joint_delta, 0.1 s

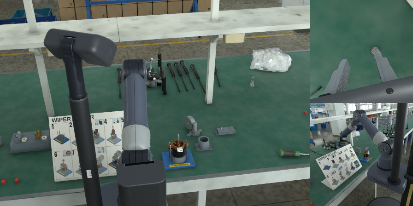R joints 6 55 66 15 46 -71, 670 -25 146, 26 16 -95, -81 57 -12, 44. Torso joints 571. Base. Camera -937 54 1200, 84 -11 -53, -14 -99 -2

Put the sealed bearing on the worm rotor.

R487578431550527441500 B500500500
